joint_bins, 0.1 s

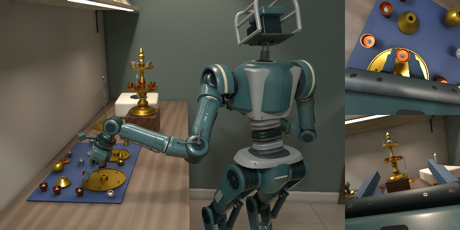R joints 2 24 -53 133 -16 -3 -148, 305 74 212, 46 80 38, 87 -50 1, 110. L joints -50 27 88 94 -135 79 17, -22 759 46, 8 50 -86, 99 -15 0, 27. Torso joints 402. Base. Camera -1004 775 577, 90 -32 -31, -33 -94 0

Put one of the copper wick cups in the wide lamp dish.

128 128 128 128 128 128 128 255 129 127 126 127 127 126 128 49 128 128 128 128
